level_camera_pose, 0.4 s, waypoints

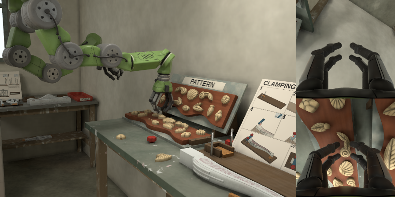R 68 296 1389, -6 99 13, 93 0 38, 22, tips 18 -21 146, 18 18 146, -18 20 146, -18 -22 146. L -183 166 1706, 45 80 40, -78 13 61, 19, tips 19 17 147, 18 -18 147, -18 -18 147, -18 17 147. Base. Camera 371, 0 17 99, 100 -2 0
R517574597494599513593500538022t500500500i500500500m500500500r500500500 L454541676545580540422513561019t500500500i500500500m500500500r500500500 B500500500

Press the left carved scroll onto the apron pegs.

R517573598489596525593500538012t500505500i500493500m500494500r500506500 L454541676545580540422513561020t500501500
